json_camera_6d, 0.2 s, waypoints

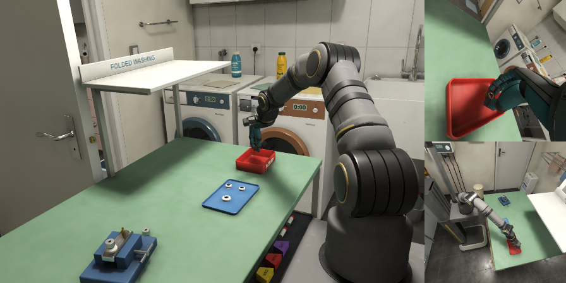R 150 17 1151, 6 93 36, -20 -34 92, 19, tips 12 22 104, 19 53 106, 5 53 105. Base. Camera 512, -6 -93 -36
{"arm": {"position": [0.150, 0.017, 1.151], "rotation": [-0.978, 0.123, -0.168, -0.200, -0.339, 0.919], "gripper": 0.019, "thumb": [0.012, 0.022, 0.104], "index": [0.019, 0.053, 0.106], "middle": [0.005, 0.053, 0.105]}, "base": [0.000, 0.000, 0.000]}

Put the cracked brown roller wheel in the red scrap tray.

{"arm": {"position": [0.150, 0.016, 1.154], "rotation": [-0.981, 0.121, -0.154, -0.187, -0.346, 0.920], "gripper": 0.004, "thumb": [0.011, 0.032, 0.101], "index": [0.019, 0.048, 0.104], "middle": [0.006, 0.049, 0.103]}, "base": [0.000, 0.000, -0.001]}
